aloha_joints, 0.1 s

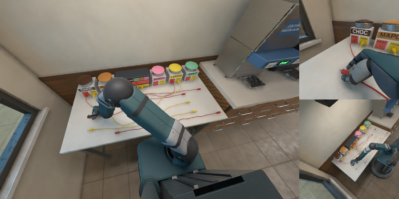R joints -51 47 108 -25 55, 435 516 22, -13 62 -77, 99 17 -3, 11, tips 15 28 124, 15 66 125, 6 43 74. Torso joints 612. Base. Head -12 55. Camera 11 159 733, 56 -12 -82, -21 -98 0
[-0.885, 0.815, 1.877, -0.432, 0.962, 0.12, 0.015, 0.028, 0.124, 0.015, 0.066, 0.125, 0.006, 0.043, 0.074, 0.612, 0.000, 0.000, 0.000, -0.211, 0.959]

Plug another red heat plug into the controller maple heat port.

[-0.888, 0.843, 1.864, -0.447, 0.962, 0.12, 0.015, 0.028, 0.124, 0.015, 0.065, 0.125, 0.006, 0.043, 0.073, 0.612, 0.000, 0.000, 0.000, -0.208, 0.957]
